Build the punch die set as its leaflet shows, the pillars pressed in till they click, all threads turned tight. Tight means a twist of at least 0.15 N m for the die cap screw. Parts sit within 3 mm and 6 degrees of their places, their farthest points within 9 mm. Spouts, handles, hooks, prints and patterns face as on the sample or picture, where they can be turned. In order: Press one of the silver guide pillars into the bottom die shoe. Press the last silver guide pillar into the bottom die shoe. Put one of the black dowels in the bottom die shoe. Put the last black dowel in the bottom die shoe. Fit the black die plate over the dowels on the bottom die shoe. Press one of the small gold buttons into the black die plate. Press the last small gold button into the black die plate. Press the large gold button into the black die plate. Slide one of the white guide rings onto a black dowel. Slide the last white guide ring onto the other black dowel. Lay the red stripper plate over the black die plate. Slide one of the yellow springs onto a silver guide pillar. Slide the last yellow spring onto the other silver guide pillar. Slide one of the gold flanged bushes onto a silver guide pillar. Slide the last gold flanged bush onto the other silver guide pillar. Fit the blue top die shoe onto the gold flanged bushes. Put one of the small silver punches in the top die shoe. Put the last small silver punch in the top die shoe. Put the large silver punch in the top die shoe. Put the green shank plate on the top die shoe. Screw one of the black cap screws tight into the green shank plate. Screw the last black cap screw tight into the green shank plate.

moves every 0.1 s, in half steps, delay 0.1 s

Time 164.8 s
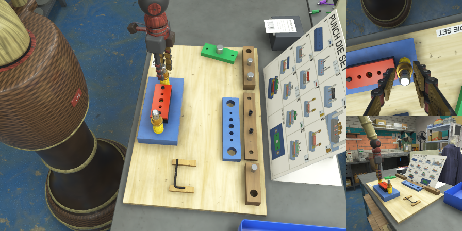C557 R479696422500600500527500596038e431533416

R499478499
R499456499
R497424497
R500410494500504500500
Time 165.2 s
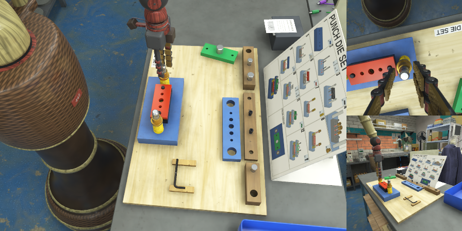C557 R480688422500600500527500596038e426527416

R532438473500526500500
R566486448499548501490
R590526432500562503500
R594542428500566500500
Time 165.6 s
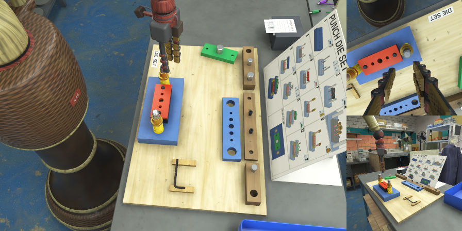C557 R491682413500600500554500584038e430528411

R590544429499566499500
R584540429500566497500
R583540430500566497500
R584542429499566496500
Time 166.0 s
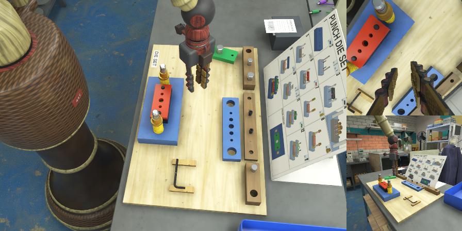C557 R511692398499600501587501549028e445541403

R590544429497566497500
R590544432499564499500
R579550439499558499500
R562554449499548496500
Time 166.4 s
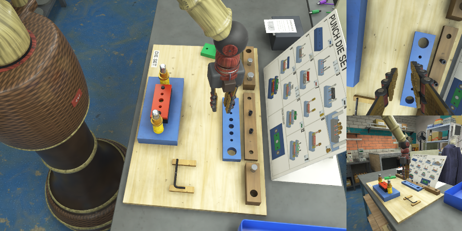C557 R529703384498600500600502505028e457557395

R537548469499528496500
R513536488
R500518497
hold
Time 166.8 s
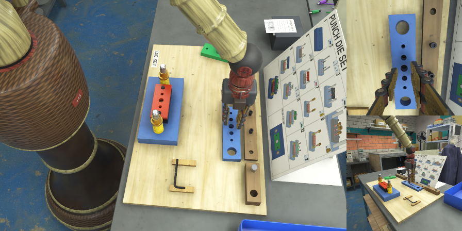C557 R534712380499600500600501492028e462566392

hold
hold
R497512497
R496524498
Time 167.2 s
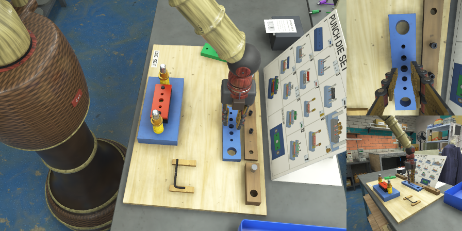C557 R535712380500600500600500492028e462566392

R493528498
R494520500
R490522501
R487530501
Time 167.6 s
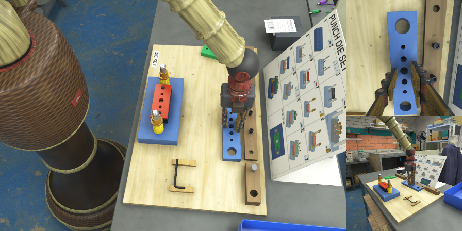C557 R534715379500600500600500492028e463569392

R482530501
R474530502
R467530503
R462530502
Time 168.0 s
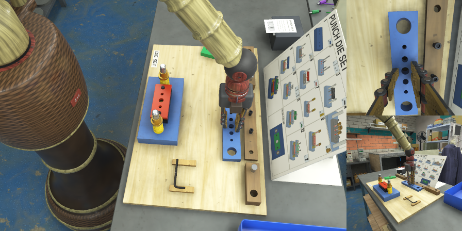C557 R534715380502600500600498492028e462568392

hold
hold
hold
hold
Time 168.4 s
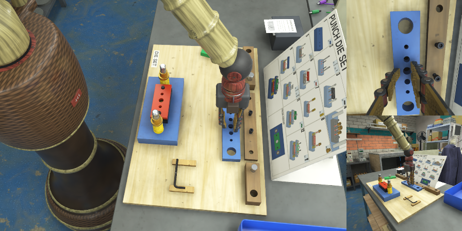C557 R532715380504600500600496492028e461567392

R482512501
R489492499
R494470500501500507497
R497452500500500503540
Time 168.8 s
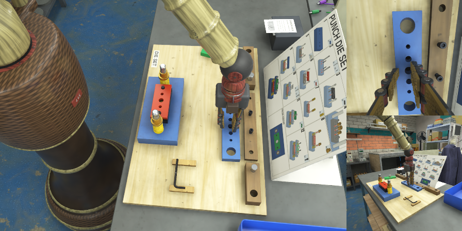C557 R531714380501600500600499492028e461565392

R497468500499500501540
R493500501499500501540
R497512500501500501540
R501504499500500500540
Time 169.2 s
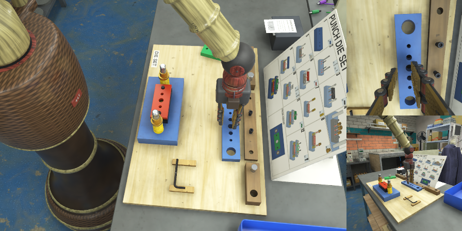C557 R531711380500600500600500492035e461564393

R500498497500500500537
Re497516500
hold
hold
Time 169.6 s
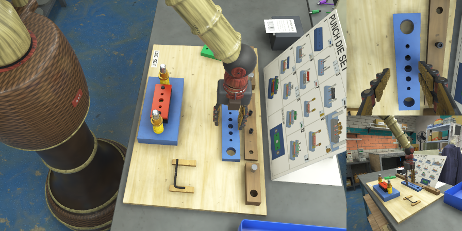C557 R531712380500600500600500492070e460564393

hold
hold
R503486497
R506478497500500500460
